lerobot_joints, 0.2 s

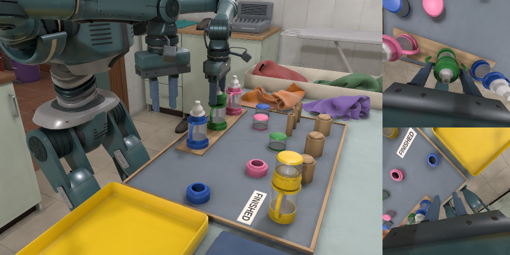R joints 111 42 -104 121 -77 83 -70, 369 -138 1016, -1 -1 -100, -56 -83 1, 30. L joints 93 55 -103 127 -96 81 78, 351 195 922, 0 1 -100, 9 -100 -1, 68. Torso joints 404. Base. Camera 755 -716 1291, -43 79 -43, 88 48 0
{"right_j1.pos": 110.8, "right_j2.pos": 41.9, "right_j3.pos": -104.3, "right_j4.pos": 120.9, "right_j5.pos": -76.6, "right_j6.pos": 82.5, "right_j7.pos": -69.6, "right_grip.pos": 27, "left_j1.pos": 92.6, "left_j2.pos": 54.7, "left_j3.pos": -103.2, "left_j4.pos": 127.3, "left_j5.pos": -95.8, "left_j6.pos": 80.5, "left_j7.pos": 78.2, "left_grip.pos": 62, "t1.pos": 403.6, "forward.pos": 0.0, "left.pos": 0.0, "turn_left.pos": 0.0}

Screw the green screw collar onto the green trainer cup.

{"right_j1.pos": 111.1, "right_j2.pos": 42.0, "right_j3.pos": -104.0, "right_j4.pos": 120.8, "right_j5.pos": -76.1, "right_j6.pos": 82.9, "right_j7.pos": -69.8, "right_grip.pos": 27, "left_j1.pos": 93.4, "left_j2.pos": 55.0, "left_j3.pos": -103.4, "left_j4.pos": 127.6, "left_j5.pos": -95.2, "left_j6.pos": 80.4, "left_j7.pos": 105.6, "left_grip.pos": 62, "t1.pos": 399.8, "forward.pos": -0.1, "left.pos": 0.1, "turn_left.pos": 0.0}
